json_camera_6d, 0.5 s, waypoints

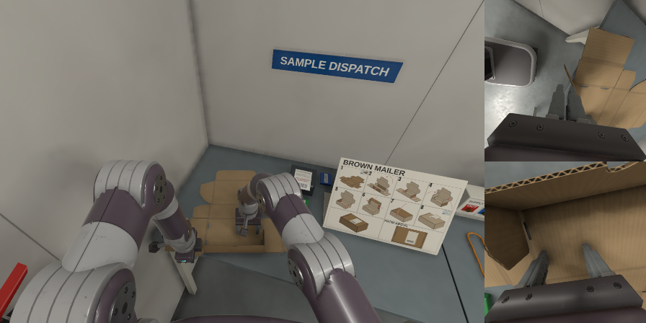R 22 277 947, 0 72 69, -100 0 0, 66. L -169 311 790, 1 58 81, 0 -81 58, 11. Base. Camera 874, 0 -72 -70
{"right": {"position": [0.022, 0.277, 0.947], "rotation": [0.001, 0.690, -0.724, -1.000, 0.004, 0.003], "gripper": 0.066}, "left": {"position": [-0.169, 0.311, 0.790], "rotation": [-1.000, 0.006, 0.004, -0.002, -0.811, 0.585], "gripper": 0.011}, "base": [0.000, 0.000, 0.000]}

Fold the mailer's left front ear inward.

{"right": {"position": [0.023, 0.285, 0.954], "rotation": [0.000, 0.690, -0.724, -1.000, 0.004, 0.004], "gripper": 0.066}, "left": {"position": [-0.170, 0.317, 0.786], "rotation": [-1.000, 0.010, 0.008, -0.003, -0.808, 0.590], "gripper": 0.011}, "base": [0.000, 0.000, 0.000]}
